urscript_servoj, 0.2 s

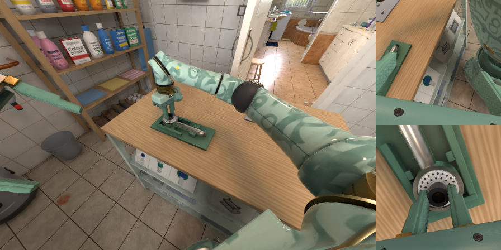R joints 93 22 -71 72 -148 127 156, 613 -148 65, -2 0 -100, -42 91 1, 26. L joints 84 43 -37 117 -86 106 -95, 385 99 280, -30 -75 -60, -70 59 -40, 110. Torso joints 217. Base. Camera 194 -36 432, 63 -31 -71, -44 -90 0
servoj([1.6231, 0.3883, -1.2418, 1.2479, -2.5887, 2.2138, 2.7314]) # right
rq_move(195) # right
servoj([1.4592, 0.7582, -0.6451, 2.0346, -1.4978, 1.8473, -1.6547]) # left
rq_move(0) # left
set_torso([0.217])
set_base([0.000, 0.000, 0.0000])

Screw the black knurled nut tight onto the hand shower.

servoj([1.6211, 0.3889, -1.2430, 1.2474, -2.5872, 2.2108, 2.7255]) # right
rq_move(221) # right
servoj([1.4598, 0.7579, -0.6452, 2.0338, -1.4978, 1.8478, -1.6551]) # left
set_base([0.000, 0.000, 0.0001])
